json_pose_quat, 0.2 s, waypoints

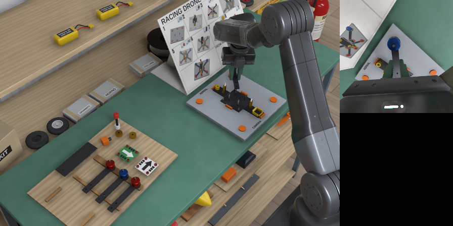R 592 -308 926, 0 0 -100, -70 -72 0, 17. Base. Camera -73 733 2004, 47 -50 -73, -72 -70 1
{"arm": {"position": [0.592, -0.308, 0.926], "rotation": [0.000, -0.927, 0.376, -0.002], "gripper": 0.017}, "base": [0.000, 0.000, 0.000]}

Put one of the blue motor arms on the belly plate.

{"arm": {"position": [0.592, -0.308, 0.922], "rotation": [-0.004, -0.928, 0.372, 0.000], "gripper": 0.000}}
